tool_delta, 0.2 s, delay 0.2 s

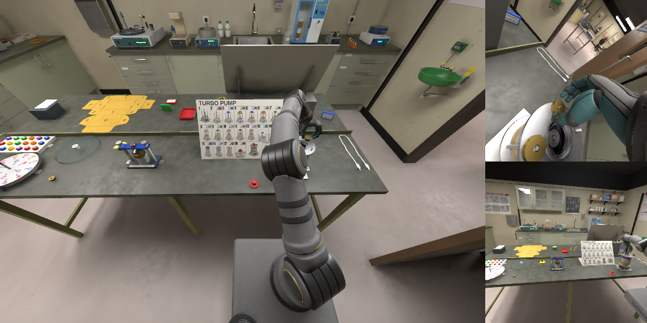R 298 485 557, 5 100 0, 100 -5 7, 34, tips 13 16 105, 20 62 105, 5 62 105. Base. Head 0 50. Camera 688, 0 77 64, 100 0 0

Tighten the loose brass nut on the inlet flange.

R499499503500506386500t500500500i500500500m500500500
